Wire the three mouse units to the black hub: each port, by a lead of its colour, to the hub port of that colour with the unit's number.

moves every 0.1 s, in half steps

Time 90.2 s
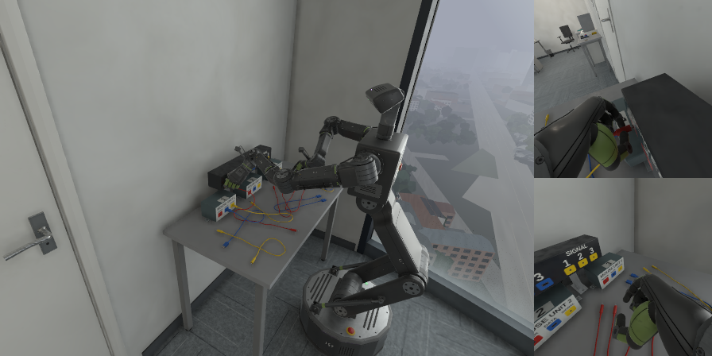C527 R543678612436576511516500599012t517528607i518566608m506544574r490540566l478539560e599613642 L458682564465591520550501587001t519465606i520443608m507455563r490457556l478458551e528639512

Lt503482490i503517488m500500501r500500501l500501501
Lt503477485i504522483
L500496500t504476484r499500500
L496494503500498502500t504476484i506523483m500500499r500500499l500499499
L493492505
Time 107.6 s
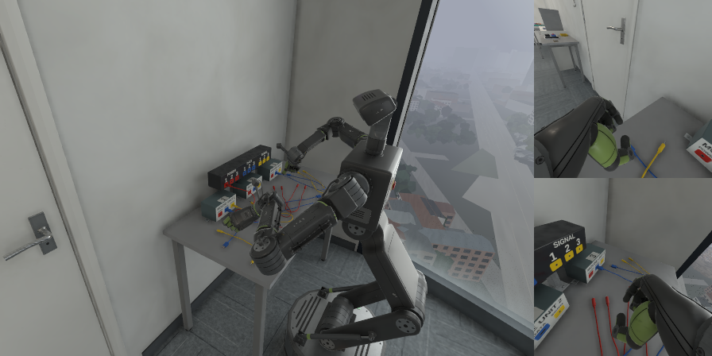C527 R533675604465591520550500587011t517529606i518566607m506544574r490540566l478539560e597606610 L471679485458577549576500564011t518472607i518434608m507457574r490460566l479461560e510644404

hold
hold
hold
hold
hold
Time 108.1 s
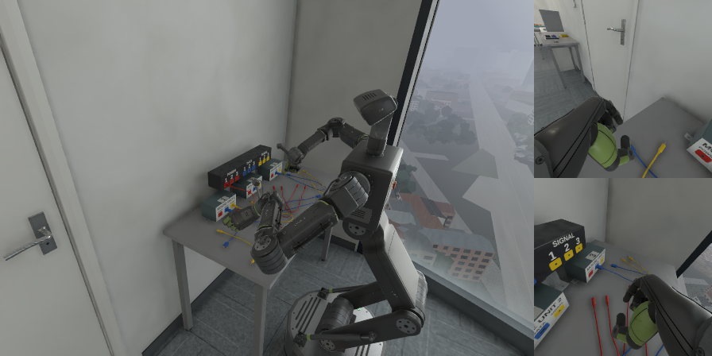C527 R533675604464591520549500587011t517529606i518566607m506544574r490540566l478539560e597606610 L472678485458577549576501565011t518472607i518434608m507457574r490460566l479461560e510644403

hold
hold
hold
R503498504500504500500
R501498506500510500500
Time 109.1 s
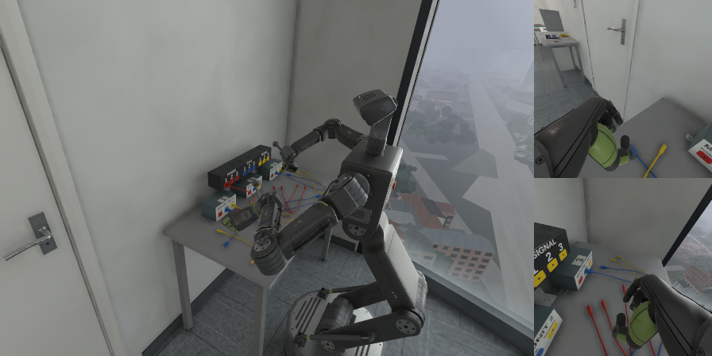C527 R532675609471591528570500572011t517529606i518566607m506544574r490540566l478539560e591608607 L471679485458577549576501565011t518472607i518434608m507457574r490460566l479461560e510644402

R497498523500536500500e472488486
R497498523500534502500e472494486
R497498523500534500500e470498484
R497498523500534500500e469492482
R497496523502536500500
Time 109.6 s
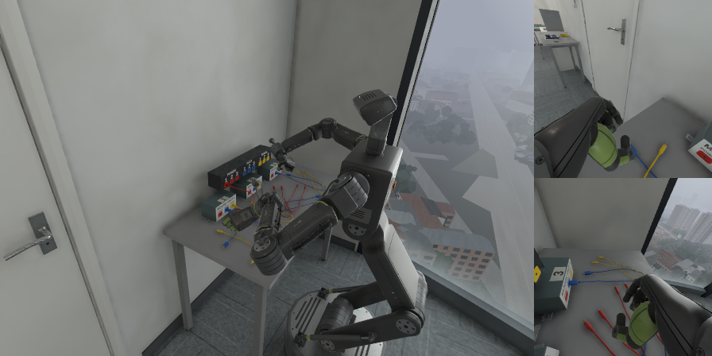C527 R531675615482591536589500545011t517529606i518566607m506544574r490540566l478539560e584605603 L471679485458577549576501565011t518472607i518434608m507457574r490460566l479461560e510644402

R497498525502536500500
R497504523500534500500
R497506523500534502500
R497512525500534502500
R497530521500530500500
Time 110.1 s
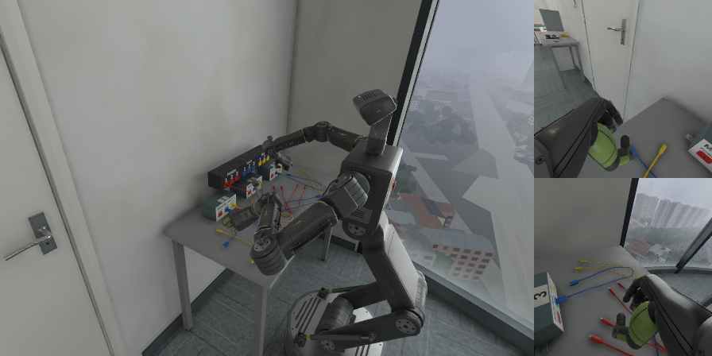C527 R529677622494591541599500513011t517529606i518566607m506544574r490540566l478539560e577610598 L471679485458577549576501565011t518472607i518434608m507457574r490460566l479461560e510644402

R498548516500524500500
R501560508500514500500
R503564504
R502566500
R502566500
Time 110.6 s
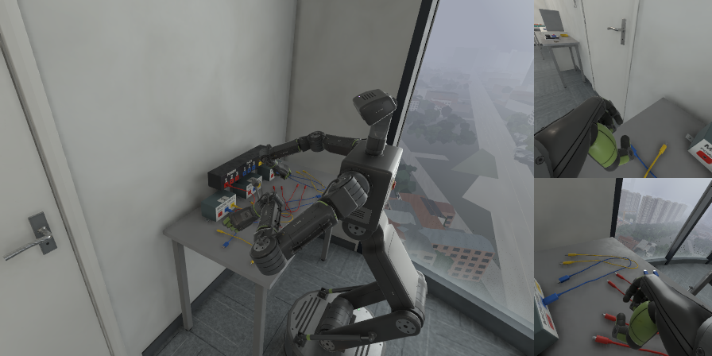C527 R529693625500591541600500501011t517529606i518566607m506544574r490540566l478539560e571622592 L471679485458577549576501565011t518472607i518434608m507457574r490460566l479461560e510644402

R504562499
R504554499
R502538500
R502522498
R502508500
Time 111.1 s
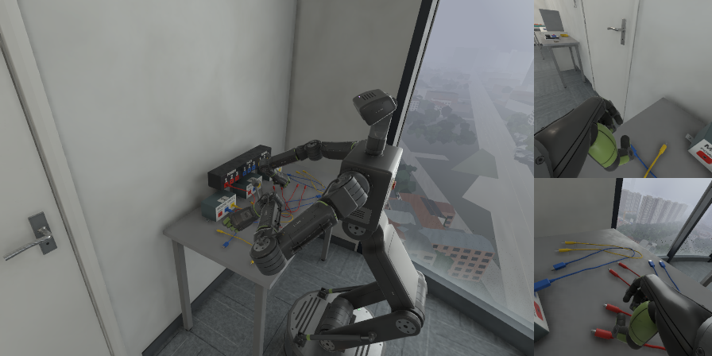C527 R529707625500591541600500501011t517529606i518566607m506544574r490540566l478539560e568631586 L471679485458577549576501565011t518472607i518434608m507457574r490460566l479461560e510644402

R502500500
hold
hold
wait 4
R504498499
R504498501
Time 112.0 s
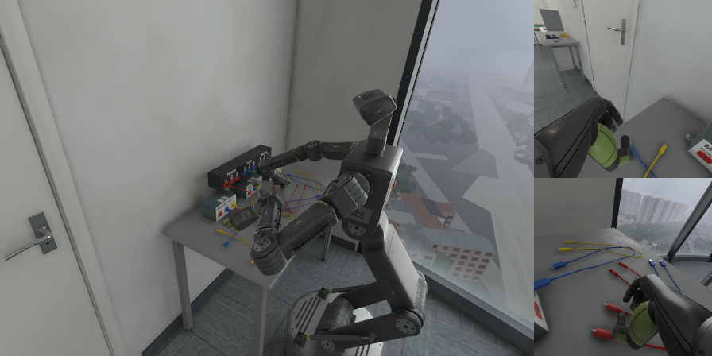C527 R529707625500591541600500501011t517529606i518566607m506544574r490540566l478539560e568632586 L471679485458577549576501565011t518472607i518434608m507457574r490460566l479461560e510644402

hold
hold
hold
R507504505500498500500t500502500i500499500
R512512511500496500500t500504499i500496499m500500498r500500498l500500498
R517524520500496502500t500501500i500499500m499500500r500499500l501500500
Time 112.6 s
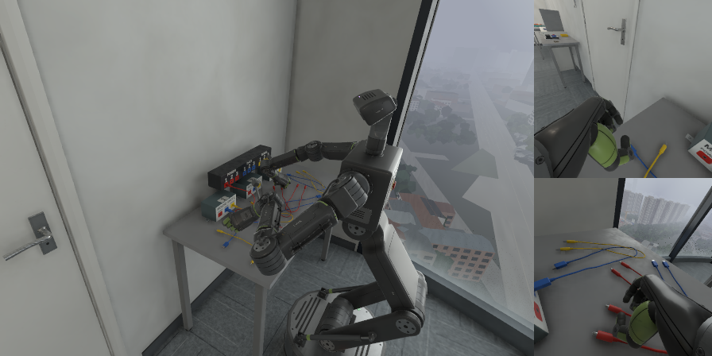C527 R530709627499591541600500503008t517531606i518564607m506544573r490540565l478539559e569632587 L471679484458577549576501565011t518472607i518434608m507457574r490460566l479461560e510644402

R518532526500494502500t500499500m500500501r500500501
R515532520m500500501r500500501l500500501
R507528507500498500500
R504520499
R502510500
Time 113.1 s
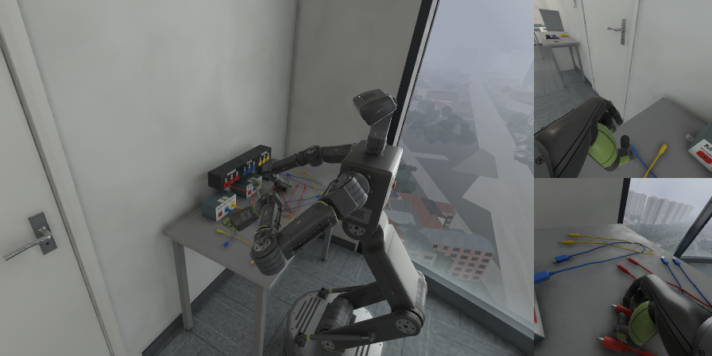C527 R532716630498591541600500505010t518529606i518565607m506544574r490540566l478539560e569638584 L471679484458577549576501565011t518472607i518434608m507457574r490460566l479461560e510644402

R504504499
R504504499
hold
Ri499500501
Rt500504501i500496501
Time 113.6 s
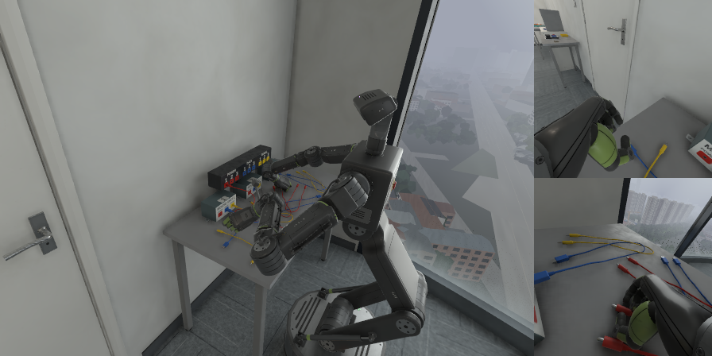C527 R532716630497591541600500505009t518530606i518564607m506544574r490540566l478539560e568639583 L471679484458577549576501565011t518472607i518434608m507457574r490460566l479461560e510644402

hold
Ri501496501
Rt499503500i500495500
Ri500495500
Ri500495500
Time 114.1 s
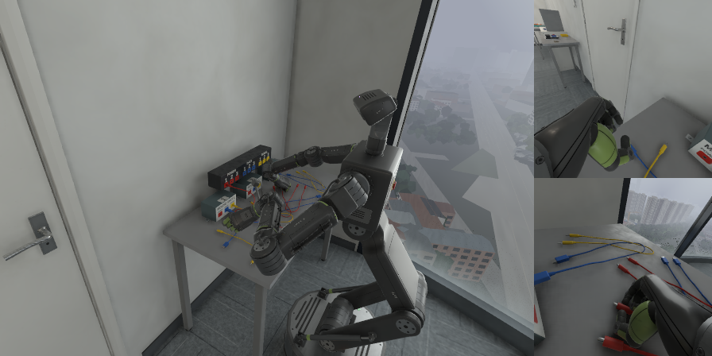C527 R532716630497591541600500505002t518534606i518558607m506543574r490540566l478539560e568639583 L471679484458577549576501565011t518472607i518434608m507457574r490460566l479461560e510644402

Rt499499500i500499500
Rt500502498i501497498m500500498r500500498l501500498
Rt500506497i501495497m500500497r500500497
Rt500507497i501494497m500500497l501501497
Rt500507498i501493498m500500497r500500497
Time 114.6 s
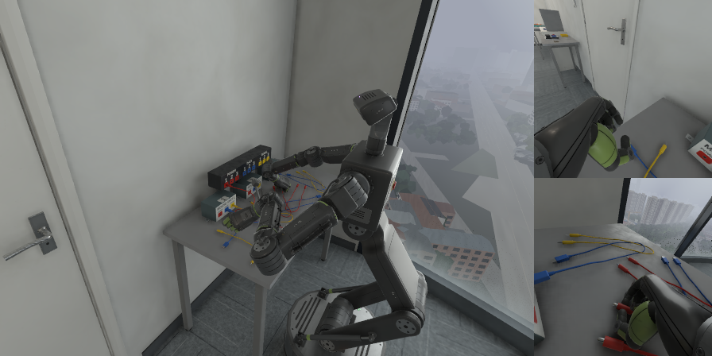C527 R532717630497591541600500505000t518535605i519557606m506544571r490540563l479540557e568639583 L471679484458577549576501565011t518472607i518434608m507457574r490460566l479461560e510644402

Rm500500497r500500497l501500497
Rt500507498m500500497r500500497l500500498
Rt500508497i501493497m500500497r500500497l500500498
Rm500500497r500500497l500500498
R502498500
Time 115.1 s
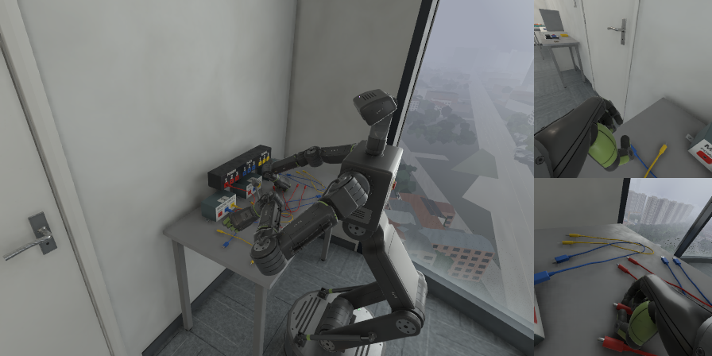C527 R532716630498591541600500505000t518535605i519556607m506544566r490540559l479540554e568639583 L471679484458577549576501565011t518472607i518434608m507457574r490460566l479461560e510644402

R504490499m500500497r500501498l500501498
R504468499502500500500
R505448503t501505498i501495498m500501498r500501498l500501498
R507440507502490502500t501502499i501497499r499501499l500501499
R512444511502478502500
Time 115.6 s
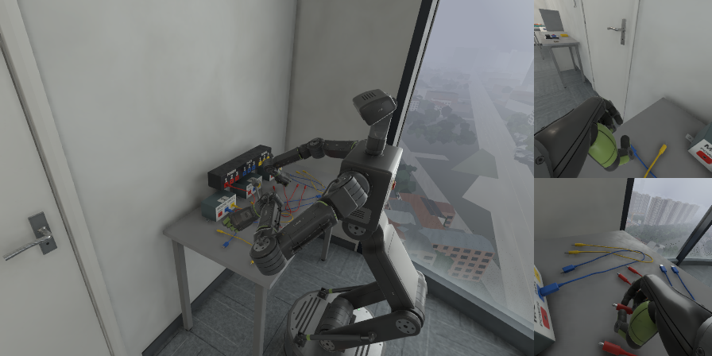C527 R533706631495591542599501511001t518535606i519557608m506545563r490541557l478541551e573630592 L471679485458577549576501565011t518472607i518434608m507457574r490460566l479461560e510644402

R514462516502468500500t501503498r499502500
R515482518500464500500t500505498i500496498
R513492518500464500500t500503499i500497498
R513494518500464500500
R515498518498464498500m500500501
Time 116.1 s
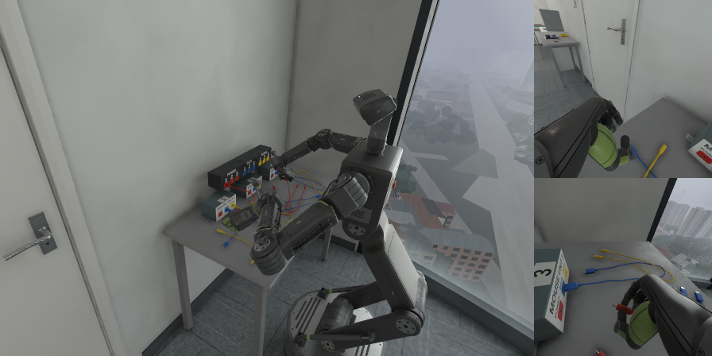C527 R535702636481590539590500543001t518534606i519557608m506545563r490543557l478541551e583620602 L471679485458577549576501565011t518472607i518434608m507457574r490460566l479461560e510644402

R515500518498464498500
R513500520500464500500
R511500521500464500500e547500522
R511502521500464500500e547498520
R509504523498464500500e541494517
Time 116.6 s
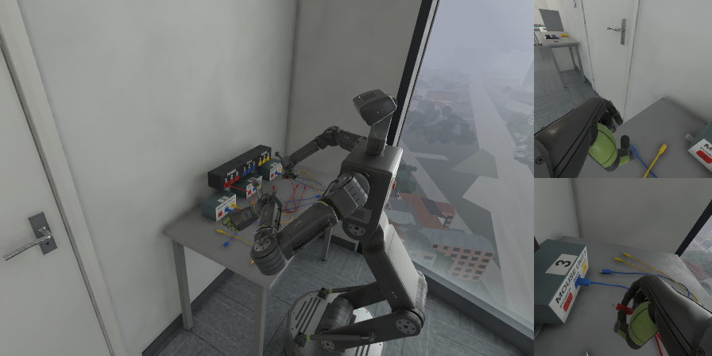C527 R537703642470591529570500571001t518534606i519557608m506545564r490543557l478541551e595618609 L471679485458577549576501565011t518472607i518434608m507457574r490460566l479461560e510644402

R501504524498464500500
R496508527500466500500e527508508
R482514533500472500500e514522502
R471520536500480500500t501504498
R464520529500488500500
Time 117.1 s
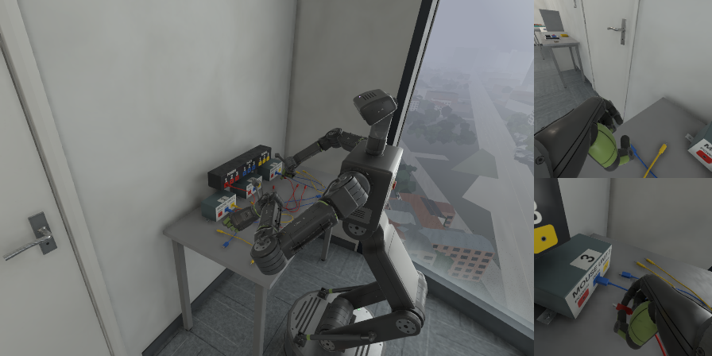C527 R532708650464591520550500587001t518535606i519557608m506545564r490543557l478541551e600621610 L471679485458577549576501565011t518472607i518434608m507457574r490460566l479461560e510644402

R463514523t501505498i501496498m500500499
R474512514i501495497r500500499
R485506508i501495498
R494502503t500503499i500496498
Ri500497499
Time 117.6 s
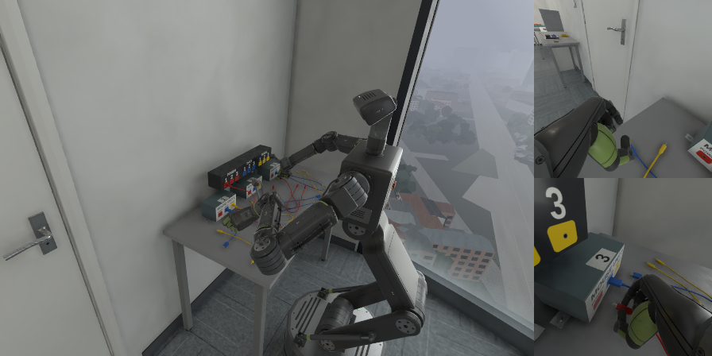C527 R526710653464591520549501587001t518535606i518557608m506545563r490543556l478541551e593625607 L471678485458577549576501565011t518472607i518434608m507457574r490460566l479461560e510644402

hold
Rm500500501r500500501
Ri501497498
hold
hold
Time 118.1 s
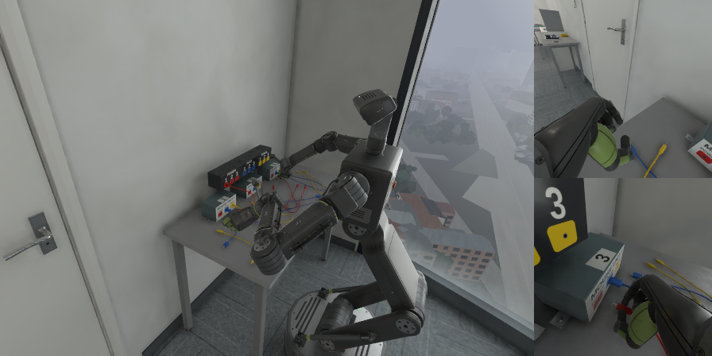C527 R526710653464591520549500587001t518535606i519557608m506545564r490543557l478542551e593625607 L471679485458577549576501565011t518472607i518434608m507457574r490460566l479461560e510644402

R496496503
R491496505
R483496506
R477496507502498500500
R479496509
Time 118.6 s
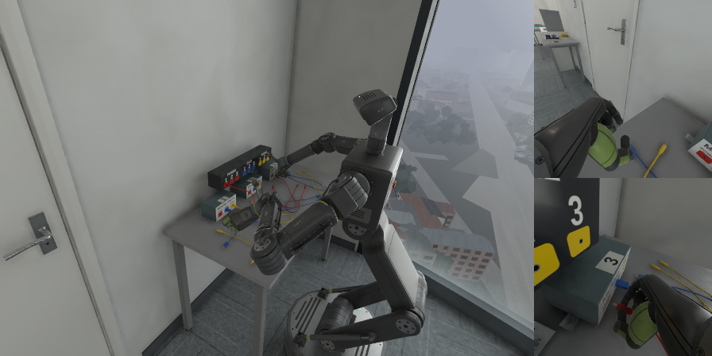C527 R522710655464591520548500588001t518535606i519557608m506545564r490543557l478542551e590626605 L471679485458577549576501565011t518472607i518434608m507457574r490460566l479461560e510644402

R483496506
R489496506
R493496505
R497496505
R496496503t501504498i500495498
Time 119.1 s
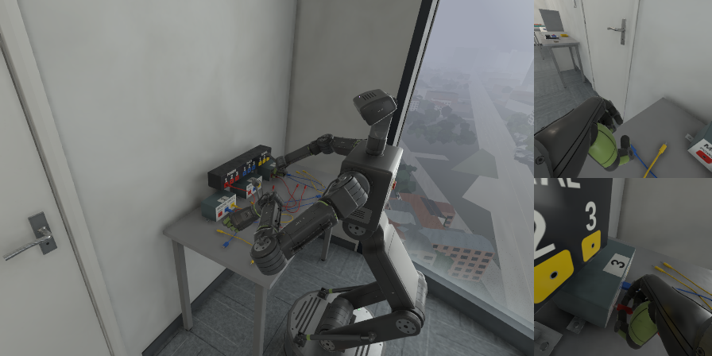C527 R520710656464591520548500588001t517535606i519557608m506545564r490543557l478542551e587628603 L471678485458577549576501565011t518472607i518434608m507457574r490460566l479461560e510644402

R496496501t502505498r500500499
Rt502506498i501494497m500500499
Rt502507497
Rt502508497i501493496r500501499
Rt503511495i502490494
Rt504519489i504483489m500500501r500500501
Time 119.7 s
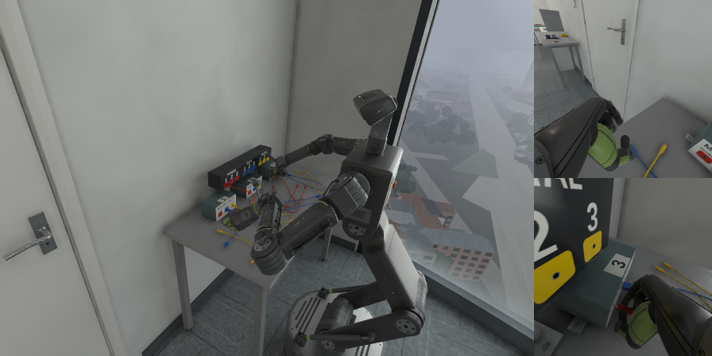C527 R519710656464591520548500588000t517535606i519556608m506545563r490543556l478541551e587628603 L471679485458577549576501565011t518472607i518434608m507457574r490460566l479461560e510644402

Rt504524484i505478484
R496496501t504524484m500501500r500500499
R494494503500502500500t504525483i505478482
R489492506
R483492508500502502500m500500499
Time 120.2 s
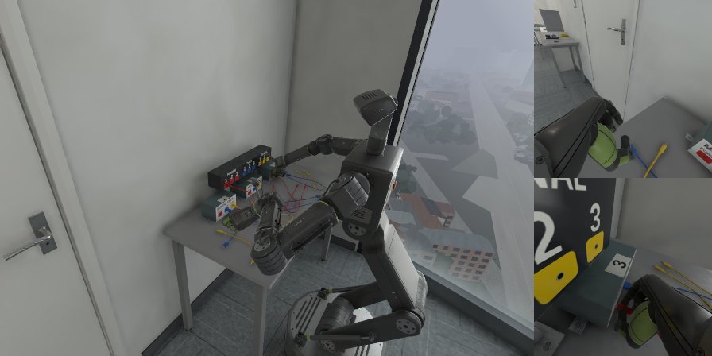C527 R518709656465591520549500587000t518536606i519556608m506545563r490543556l478541551e585628602 L471678485458577549576501565011t518472607i518434608m507457574r490460566l479461560e510644402

R483492506i506477482
R487490506
R487490506
hold
hold
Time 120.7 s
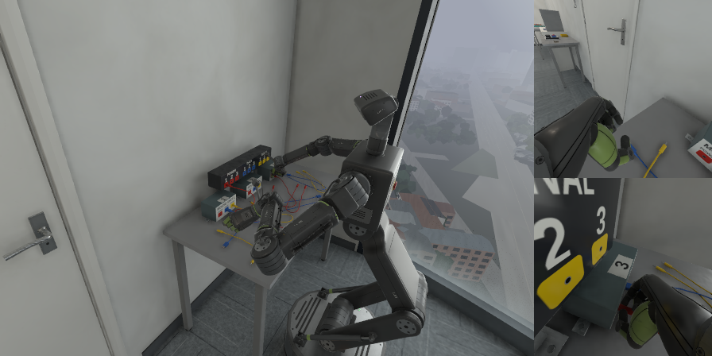C527 R517709657465591521550500587000t516536606i518556608m507545563r490543556l478541551e584629601 L471678485458577549576501565011t518472607i518434608m507457574r490460566l479461560e510644402

R497494505t503513493i503487492
R505498503t501500500i500499500
R506498503t500498500i500502500
R504498501t500495501i500504500
R508500497t500493500i499509499m500499503r500499502l500499502
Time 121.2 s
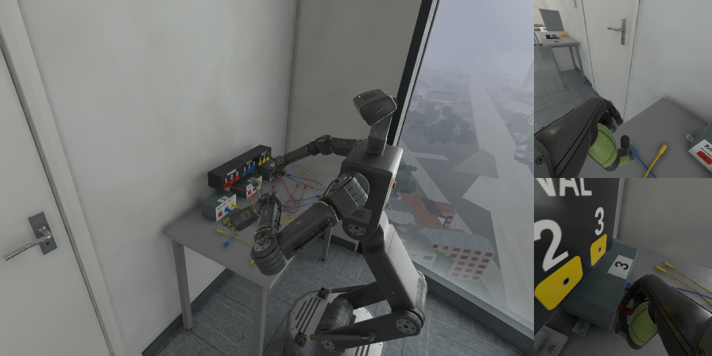C527 R517709657464591521549500587003t516534606i518558608m507545563r490543556l478541551e585629602 L471679485458577549576501565011t518472607i518434608m507457574r490460566l479461560e510644402

R515500494t501492500i499509499m500499506r500497503l500499504
R521498489t501497500i499505500r500498506l500499503
R524498487t501501500i500501500m500500506r500499504l501499505
R525500489m500500506l501499504
R517500492r500500502l501499504
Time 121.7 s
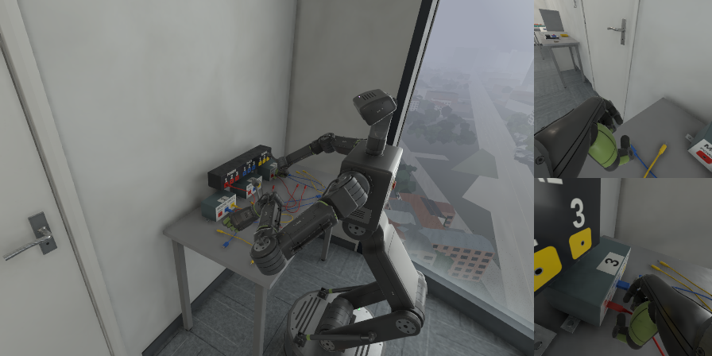C527 R523710655464591521550500587011t517529606i518565608m507544571r490541562l479540557e590626605 L471678485458577549576501565011t518472607i518434608m507457574r490460566l479461560e510644402

R507500493500498500500r500500502l500500502
Rm500500501r500500502
R502498498r500500502l500500501
Rr500500502
Rr500500502
hold
Rm500500501
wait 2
